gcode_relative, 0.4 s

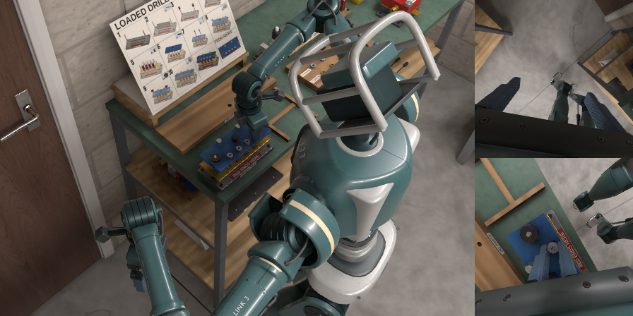R 349 -136 114, -9 -17 -98, -88 47 0, 17. L 302 382 186, 0 0 -100, 39 -92 0, 110. Base. Camera -129 747 1286, 31 -52 -79, -83 -56 4

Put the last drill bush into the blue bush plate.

T1 G91 G1 X1.0 Y3.0 Z0.0 A-7.8 B4.2 C-0.3 S9.0
